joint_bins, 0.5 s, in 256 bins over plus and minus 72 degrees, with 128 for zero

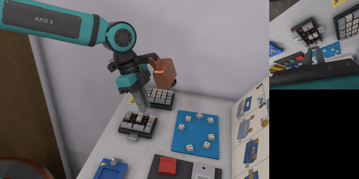R joints -18 -6 116 -20 56 55, 625 114 84, 33 -19 -93, 48 88 -1, 15. Camera 623 -497 566, -4 82 -57, 100 3 -1

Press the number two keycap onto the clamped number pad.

128 125 135 132 121 113 26
